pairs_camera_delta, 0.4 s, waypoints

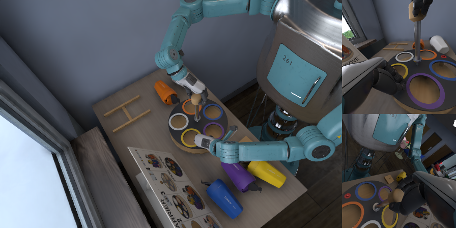R 104 -63 954, 11 54 83, 83 41 -38, 33, tips 16 22 124, 22 70 125, 4 70 125. L 153 110 1027, 23 5 97, 96 17 -24, 0, tips 14 -38 124, 21 -48 125, 5 -47 123. Base. Camera 1015, -12 -54 -83

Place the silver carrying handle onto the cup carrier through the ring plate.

R: position x=+0 y=+4 z=+5 grip=-14 thumb thumb_x=+3 thumb_y=+34 thumb_z=-12 index index_x=-2 index_y=-24 index_z=-8 middle middle_x=+0 middle_y=-11 middle_z=-4 | L: position x=+2 y=+3 z=+3 rotation rx=-0.2 ry=+0.3 rz=-0.2 thumb thumb_x=+0 thumb_y=-4 thumb_z=-1 index index_x=+0 index_y=-1 index_z=+0 middle middle_x=-1 middle_y=-2 middle_z=+1 | base forward=+0 left=+0 turn_left=+0.0
